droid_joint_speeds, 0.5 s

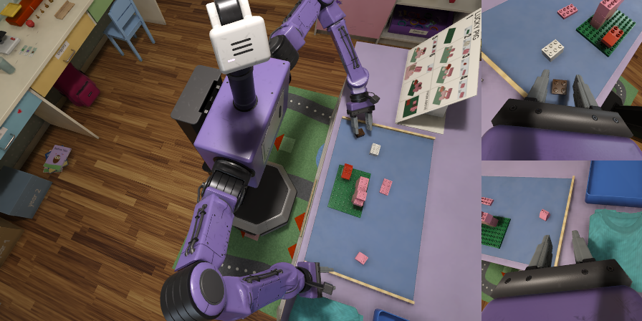R joints 166 45 -31 136 -55 22 154, 429 -346 146, 66 24 -71, 34 -94 0, 40. L joints 128 83 12 118 -40 -17 109, 431 268 59, 42 -61 -67, -82 -57 0, 48. Torso joints 787. Base. Camera 258 -362 1077, -24 30 -92, 92 36 -13

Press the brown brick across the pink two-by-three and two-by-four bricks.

[0.00, 0.00, 0.00, 0.00, 0.00, 0.00, 0.00, 0.57, -0.49, -0.05, 0.35, -0.03, 0.17, 0.25, -0.26, 0.49, 0.000, 0.000, 0.000, 0.000]
